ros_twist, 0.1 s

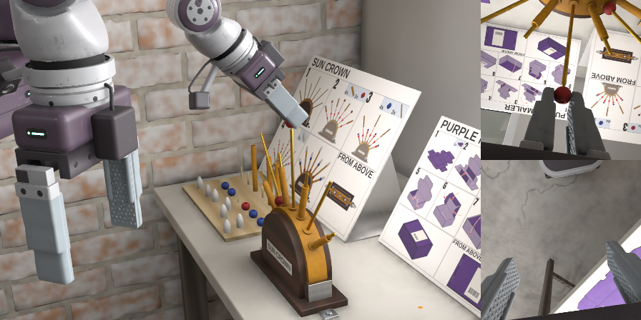R 334 -105 1074, 0 0 -100, 0 100 0, 94. L 349 393 1043, 48 43 -77, -67 74 0, 17. Base. Camera 653 -516 1317, -37 86 -34, 92 38 -5

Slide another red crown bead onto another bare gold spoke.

right_twist: {linear: {x: 0.000, y: 0.000, z: 0.000}, angular: {x: 0.00, y: 0.00, z: 0.00}}
right_gripper: {position: 0.094}
left_twist: {linear: {x: 0.001, y: 0.001, z: -0.051}, angular: {x: 0.00, y: 0.00, z: 0.00}}
left_gripper: {position: 0.013}
cmd_vel: {linear: {x: 0.000, y: 0.000}, angular: {z: 0.00}}
